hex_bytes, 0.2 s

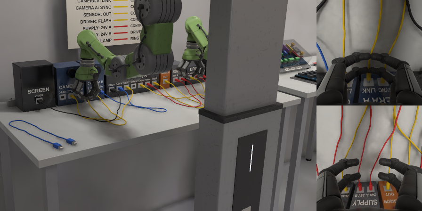R 170 477 1947, 0 100 0, -84 -1 -55, 40, tips 19 -28 130, 18 28 131, -18 28 130, -18 -28 131. L -297 518 1687, -6 100 0, -81 -4 -58, 0, tips 18 9 132, 18 -4 132, -18 -9 131, -18 8 131. Base. Camera 551, 1 30 95, 100 -2 0

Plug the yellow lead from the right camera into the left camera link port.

800800800800800800AF58008008008008008008008008008008008007AB7FE8008047D67FDFFF800800800800800800800800800800800800800800800
